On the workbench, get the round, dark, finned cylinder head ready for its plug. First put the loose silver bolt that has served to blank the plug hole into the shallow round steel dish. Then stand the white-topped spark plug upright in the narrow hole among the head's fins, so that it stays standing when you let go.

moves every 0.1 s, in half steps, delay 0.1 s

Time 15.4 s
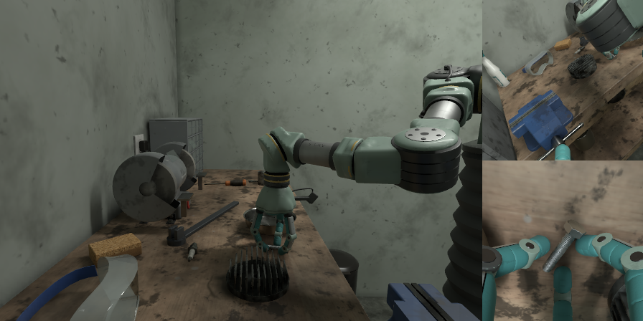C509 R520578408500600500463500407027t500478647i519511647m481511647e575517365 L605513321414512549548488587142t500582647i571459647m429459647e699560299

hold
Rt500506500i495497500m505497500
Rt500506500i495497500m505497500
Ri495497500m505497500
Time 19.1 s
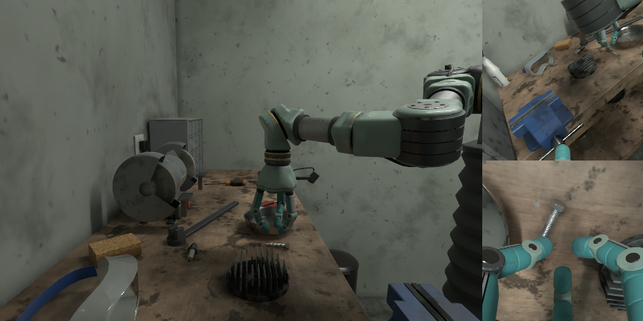C509 R520565408500600500464500407024t500481647i516509647m481511647e573506363 L605513321414512549548488587142t500582647i571459647m429459647e699560299

Rm490506500e501510501
Rm490505501e504532507
Rm492504501e508556515
Re509570522
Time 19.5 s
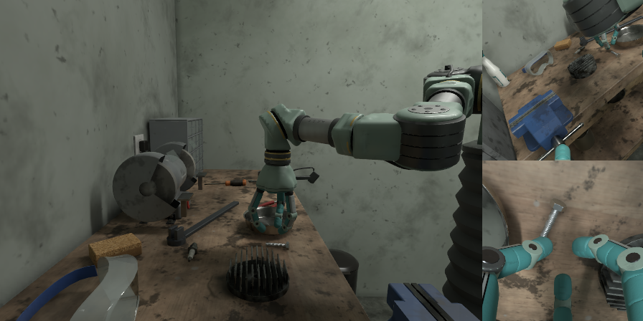C509 R520565408500600500463500407030t500481647i516509647m473516646e573508363 L605513321414512549548488587142t500582647i571459647m429459647e699560299

Re507570526
Re507568529
Re504564531
R503500503500504503500e508558527
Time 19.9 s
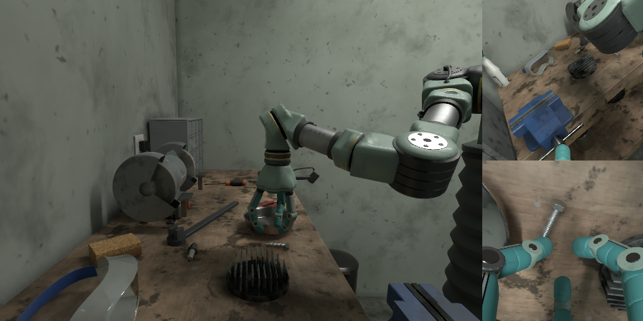C509 R520565409500600500464500407033t500481647i516509647m469518647e575519367 L605513321414512549548488587142t500582647i571459647m429459647e699560299

R505504506501514513500
R511510509502526523500
R514514512500532530500
R515516514501536531500
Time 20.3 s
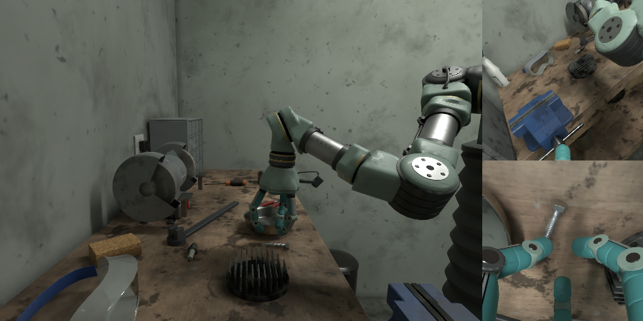C509 R521566409492600501455498411033t500481647i516509647m469518647e578530370 L605513321414512549548488587142t500582647i571459647m429459647e699560299

R514516512501536531500
R512518511501536531500
R511524512501534531500
R511528512501530528500e567598580
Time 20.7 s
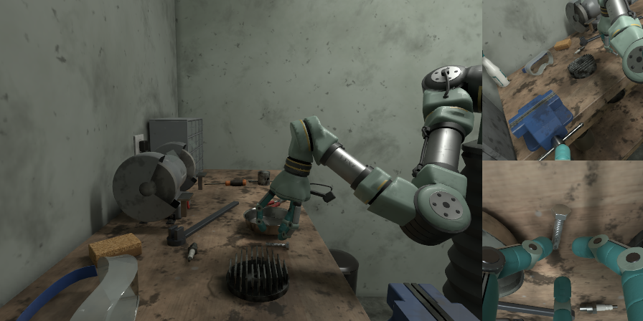C509 R522570411474596506438488422033t500481647i516509647m469518647e589545376 L605513321414512549548488587142t500582647i571459647m429459647e699560299

R508532509502522520500
R505530506499512511500
R503524503
R501518501
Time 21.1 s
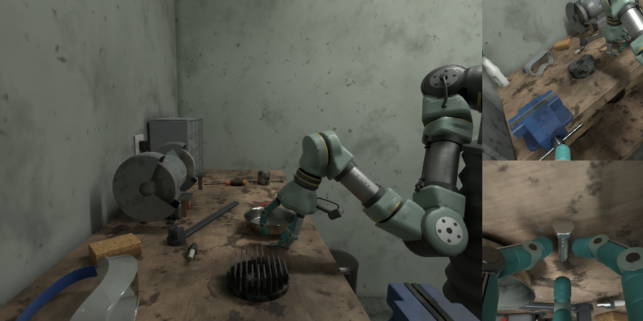C509 R523575412465593511431482430033t500481647i516509647m469518647e599559388 L605513321414512549548488587142t500582647i571459647m429459647e699560299

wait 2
Rt500499500
Rt500498501
Rt500497501
Rt500504501i494497500
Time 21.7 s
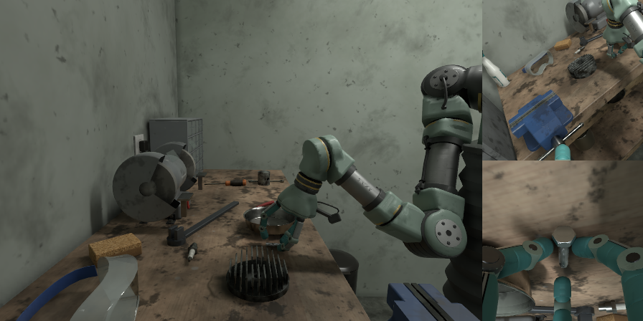C509 R523577413464593511431481431032t500482646i516509646m469518647e600561390 L605513321414512549548488587142t500582647i571459647m429459647e699560299

Rt500509501i495497500
Rt500509502i496498500
Rt500511500
Rt500507499
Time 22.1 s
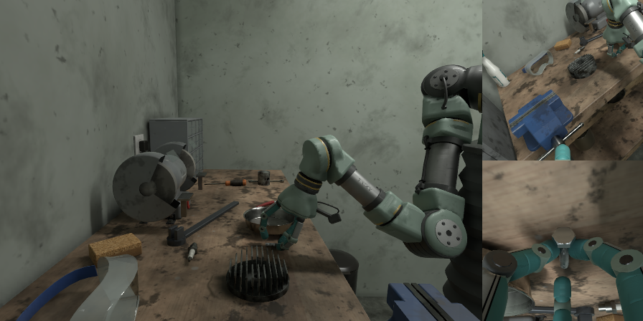C509 R523577412464593511431481431025t500488647i512507647m469518647e600561390 L605513321414512549548488587142t500582647i571459647m429459647e699560299

Rt500503497i499497499
Rt500495497i498494498
Rt500492498i497492498
Rt500492497i497491497
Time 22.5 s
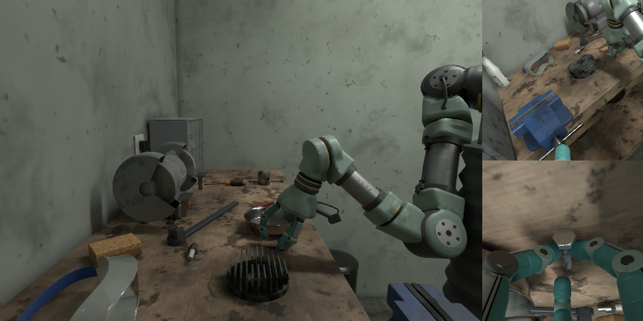C509 R523577412464593511431481431024t500489646i512508647m469518647e600561390 L605513321414512549548488587142t500582647i571459647m429459647e699560299

Rt500492498i497492498
Ri498496499
Rt500500502i499501500
hold
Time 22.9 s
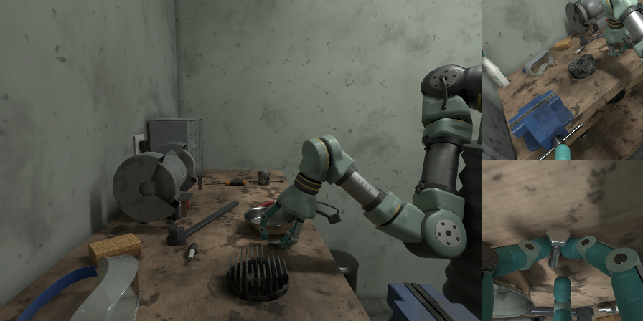C509 R523577412464593511431481431028t500480644i510501645m469518647e600561390 L605513321414512549548488587142t500582647i571459647m429459647e699560299

Ri502506501
Ri502506502
Ri502504501
hold
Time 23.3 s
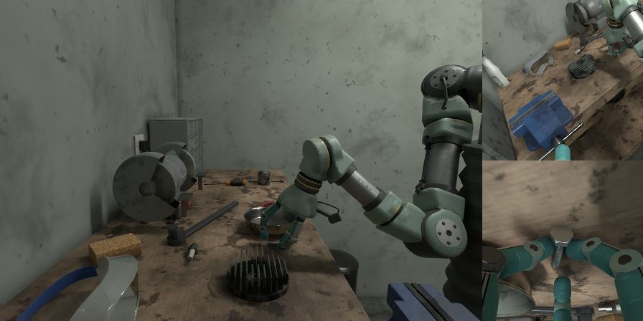C509 R524577413464593511431481431028t500482646i511507647m469518647e600561390 L605513321414512549548488587142t500582647i571459647m429459647e699560299

R499498501i500499500
R499494501i500499500
R499488501
R501484501
R501478501
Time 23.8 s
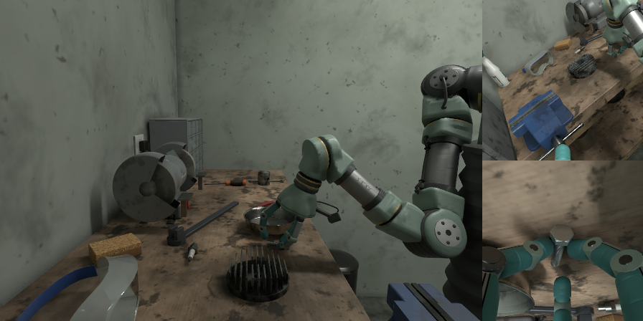C509 R523576412464593511431481430029t500482647i512507647m469518647e600561389 L605513321414512549548488587142t500582647i571459647m429459647e699560299

R503474503
R501466501
R501466501
R501476501
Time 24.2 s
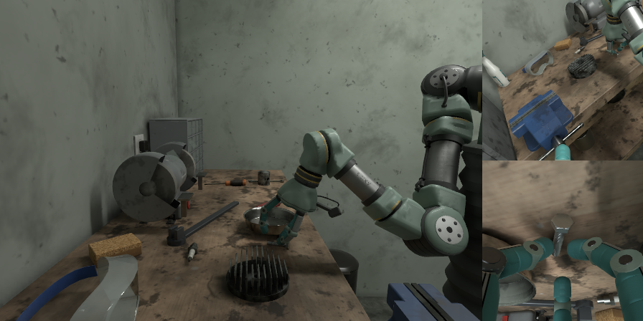C509 R523573413464593511431481430029t500482647i512507647m469518647e598558386 L605513321414512549548488587142t500582647i571459647m429459647e699560299

hold
hold
Rt500499500i505503500
hold
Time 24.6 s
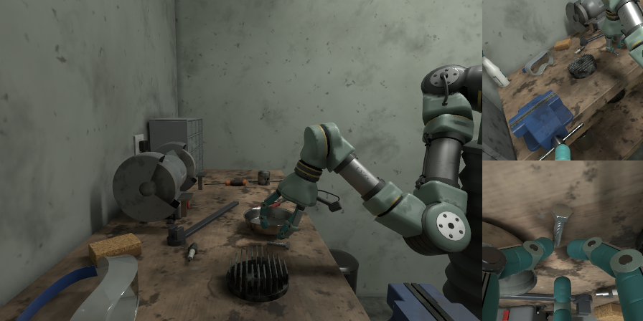C509 R523570412464593511431481430029t500482647i512507647m469518647e597556384 L605513321414512549548488587142t500582647i571459647m429459647e699560299

hold
hold
hold
hold
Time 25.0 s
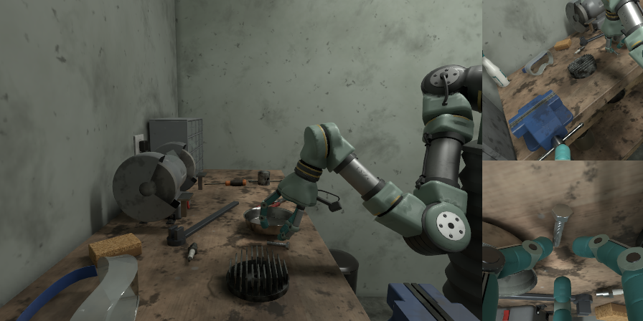C509 R523570412464593511431481431033t500481647i517510647m469518647e597556384 L605513321414512549548488587142t500582647i571459647m429459647e699560299

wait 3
R503508503500512500500
R504518507500524500500
R504526507500526500500
R504526507500520500500
R503522503
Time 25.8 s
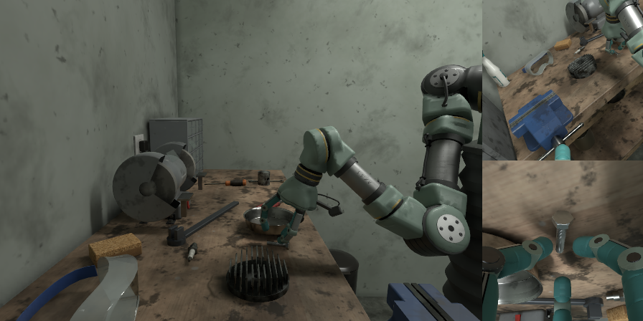C509 R524573413466593515424481438033t500481647i517510647m469518647e598558386 L605513321414512549548488587142t500582647i571459647m429459647e699560299

R501518501
R501510501
hold
hold
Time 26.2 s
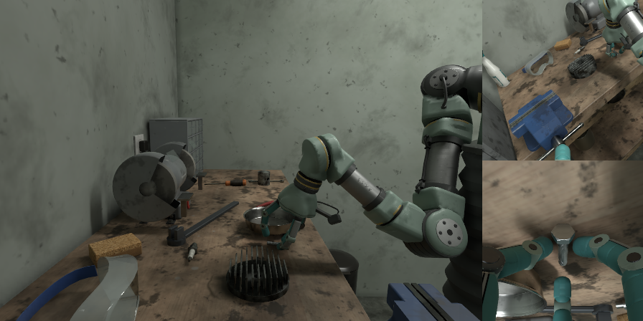C509 R524576413466593516421482441033t500481647i517510647m469518647e600561389 L605513321414512549548488587142t500582647i571459647m429459647e699560299

hold
Rt500505500i495497500
hold
hold
Rt500502500
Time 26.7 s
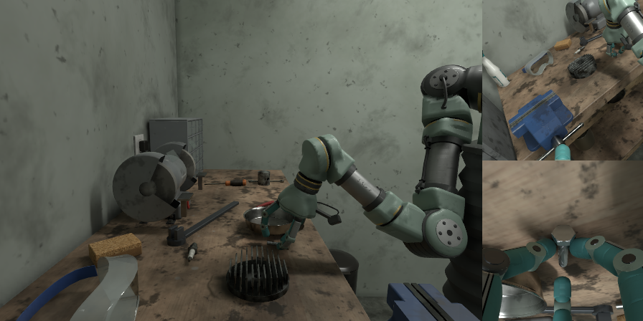C509 R524576413466593516421481441028t500485647i513508647m469518647e600561389 L605513321414512549548488587142t500582647i571459647m429459647e699560299

hold
hold
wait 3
R501494501
R501492501
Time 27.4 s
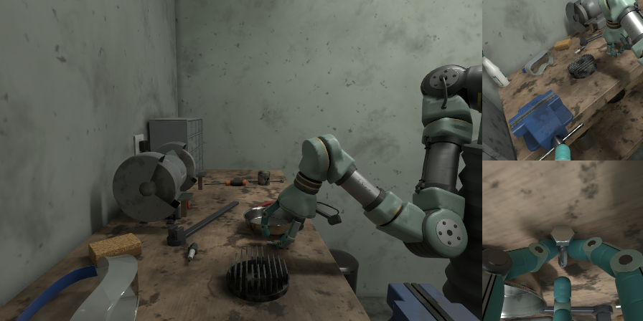C509 R524576413466593516421481441026t500486647i512507647m469518647e600561389 L605513321414512549548488587142t500582647i571459647m429459647e699560299

R501488501
R501484501
R501478501
R501472501
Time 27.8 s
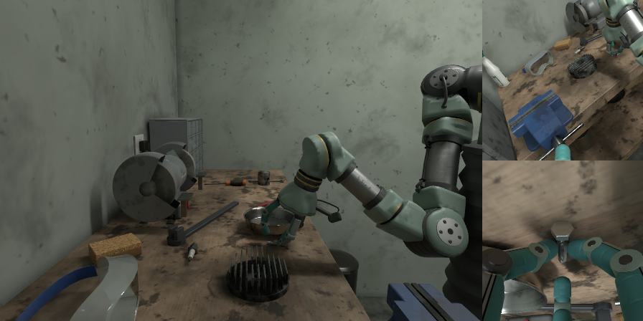C509 R524575413466593516421481441026t500486647i512507647m469518647e599560388 L605513321414512549548488587142t500582647i571459647m429459647e699560299

R501466501
R501460501
R501456501
R501458501
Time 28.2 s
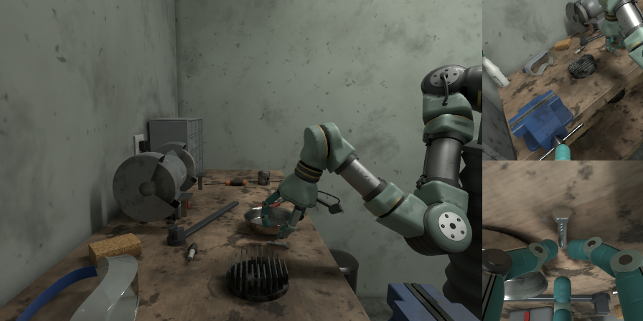C509 R524569413466593516421481441026t500486647i512507647m469518647e597556384 L605513321414512549548488587142t500582647i571459647m429459647e699560299

R501468501
hold
hold
hold
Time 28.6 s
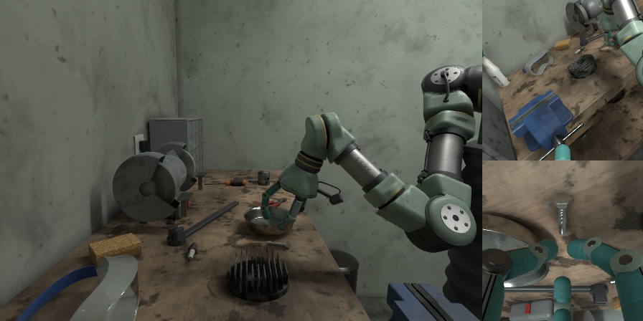C509 R524564413466593516421481441026t500486647i512507647m469518647e594551379 L605513321414512549548488587142t500582647i571459647m429459647e699560299

Rt500496500i503502500
hold
Rt500497500
hold
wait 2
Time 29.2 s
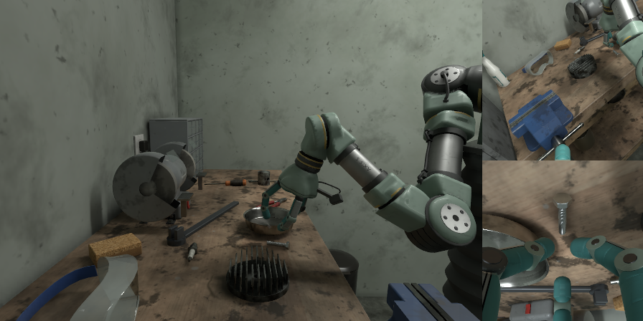C509 R524564413466593516421481441030t500483647i515508647m469518647e594551379 L605513321414512549548488587142t500582647i571459647m429459647e699560299

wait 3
R500510503497500497500
R498524504495500491500
R500534506494500487500
R498536504492500485500
R500534503494500487500
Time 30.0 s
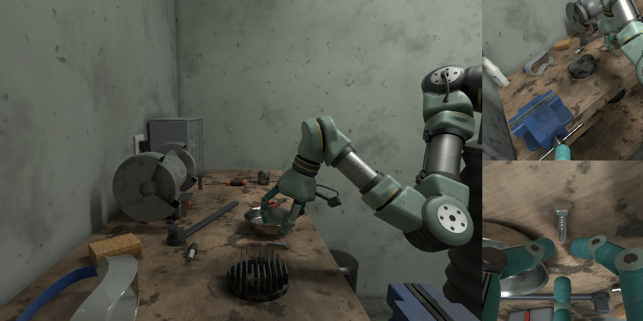C509 R524568413470594514421483442031t500483647i515509647m469518647e593551380 L605513321414512549548488587142t500582647i571459647m429459647e699560299

R500530503
R503526503497500494500
R503520503
R501516501
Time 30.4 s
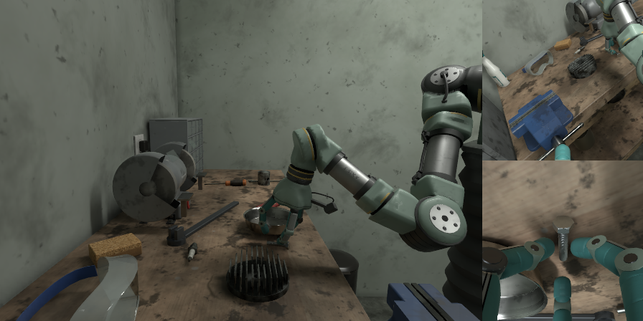C509 R524574414476596511420487442031t500483647i515509647m469518647e593553382 L605513321414512549548488587142t500582647i571459647m429459647e699560299

R501512501
hold
hold
hold
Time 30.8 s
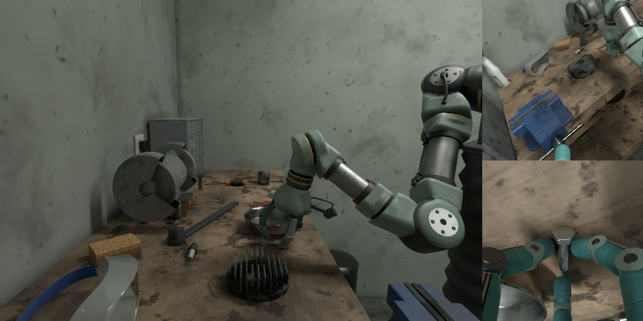C509 R524577414477597511419487442031t500483647i515509647m469518647e594555384 L605513321414512549548488587142t500582647i571459647m429459647e699560299

Rt500507500i494496500
hold
hold
Rt500504500i496498499
Rt500505499i494496498
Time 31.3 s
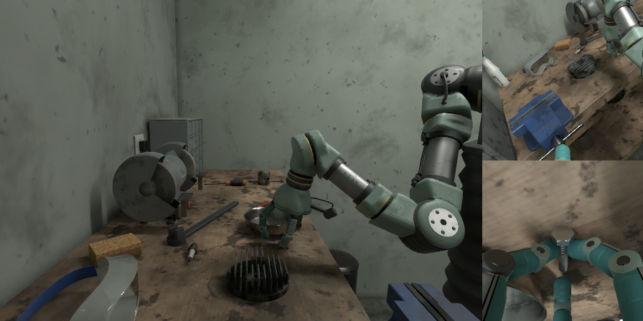C509 R524577414477597511419487442024t500488647i511507648m469518647e594555384 L605513321414512549548488587142t500582647i571459647m429459647e699560299

Rt500507498i492495497
Rt500508497i490493495
Rt500508496i489491494
Rt500507495i490488492
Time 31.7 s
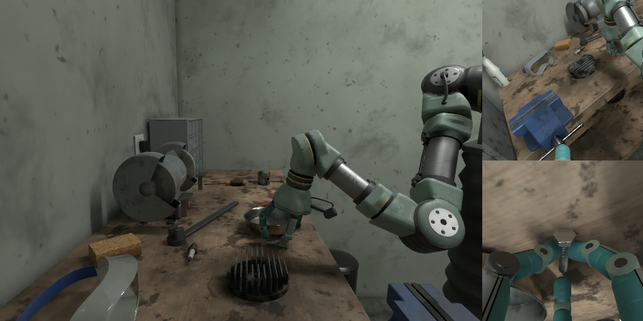C509 R524577414477597511419487442022t500490647i509508648m469518647e594555384 L605513321414512549548488587142t500582647i571459647m429459647e699560299

Rt500507494i491486492
hold
hold
hold
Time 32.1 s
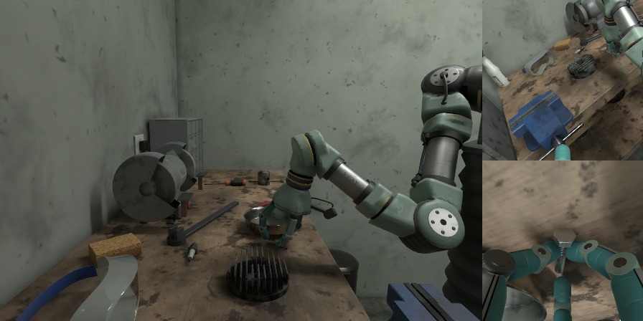C509 R524577414477597511419487442022t500489646i508506647m469518647e594555384 L605513321414512549548488587142t500582647i571459647m429459647e699560299

R500494503
R500492503
R501488501
R501484501
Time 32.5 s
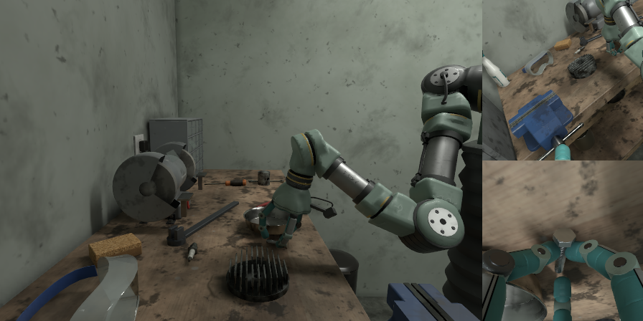C509 R524576414477597511419487442022t500489646i509506647m469518647e593554384 L605513321414512549548488587142t500582647i571459647m429459647e699560299

R503478500
R501472501
R501466501
R501460501
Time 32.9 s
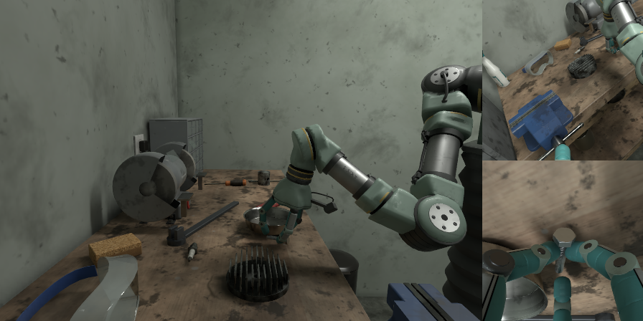C509 R524573414476597511419487442022t500489646i509506647m469518647e592552381 L605513321414512549548488587142t500582647i571459647m429459647e699560299

R501456501
R501456501
R501466501
hold
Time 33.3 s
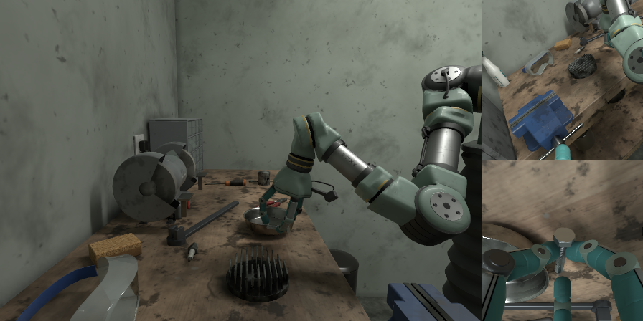C509 R524567414476597511420487442022t500489646i509506647m469518647e589546376 L605513321414512549548488587142t500582647i571459647m429459647e699560299

hold
hold
hold
R499492514500498500500
R497484530500494500500
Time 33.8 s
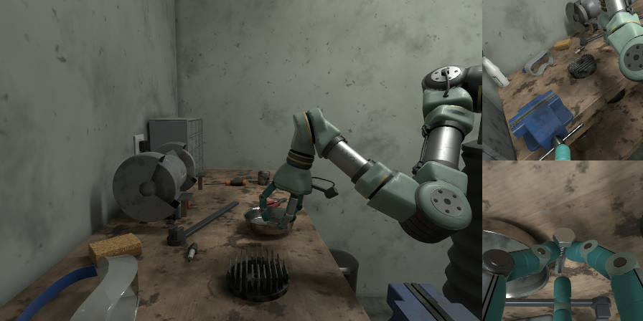C509 R524565414477597511419487442022t500489646i509506647m469518647e588543375 L605513321414512549548488587142t500582647i571459647m429459647e699560299

R493480549500488500500
R491480562500484500500
R489486574500480500500
R486490583500478500500
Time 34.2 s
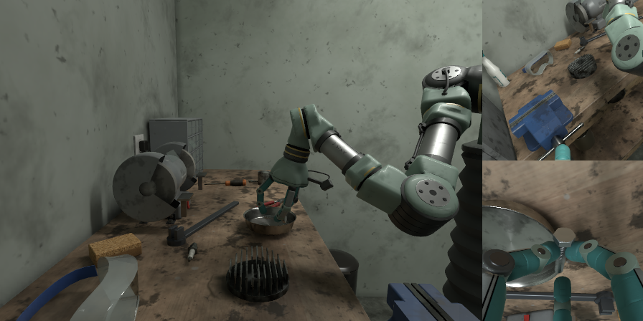C509 R522562422476597509424487437022t500489646i509506647m469518647e583540375 L605513321414512549548488587142t500582647i571459647m429459647e699560299

R487496584500478500500
R489500580500480500500
R491512567501482501500
R493524555501486501500
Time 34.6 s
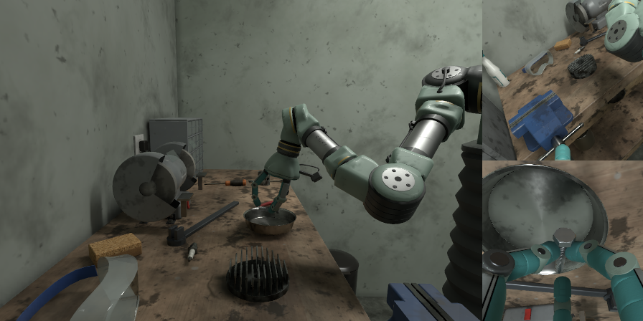C509 R520562436475597506433487427022t500489646i509506647m469518647e573537381 L605513321414512549548488587142t500582647i571459647m429459647e699560299

R497536535500490500500e500530533
R499540520e509526519
R502538509500498500500e518526511
R503532503
